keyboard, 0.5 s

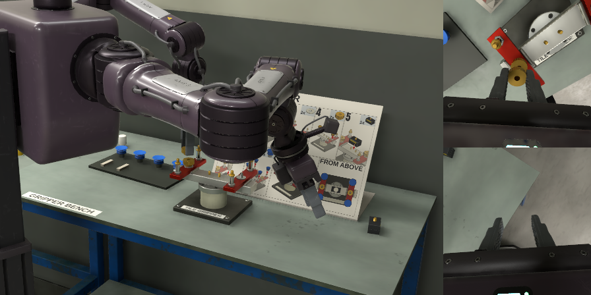R 199 532 1129, 42 91 8, 18 0 -98, 44. L -69 565 1517, -1 100 0, 33 0 -94, 26. Base. Camera 714, 1 35 94, 100 -3 0

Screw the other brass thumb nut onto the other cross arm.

L> d94 r9 s47 q20 x26
